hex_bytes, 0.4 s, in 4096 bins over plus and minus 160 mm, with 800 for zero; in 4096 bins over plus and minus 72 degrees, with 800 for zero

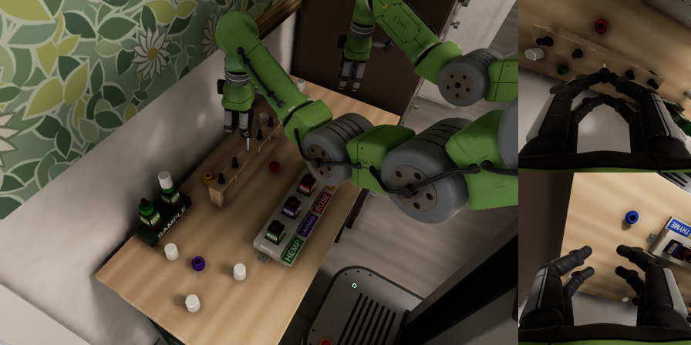R 271 624 846, 0 100 0, -15 0 -99, 35, tips 18 -25 147, 18 25 147, -18 25 146, -18 -25 147. L -36 612 632, 0 100 1, -20 0 -98, 7, tips 19 11 147, 18 -12 146, -18 -6 144, -18 5 144. Base. Camera 763, 1 78 62, 100 -2 0

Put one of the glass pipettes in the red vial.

7FD7FE802800800800BAA800800800800800800800800800800800800A2A8C65F9800800800FFF8008008008007EA80A8007EC806800817804800800800
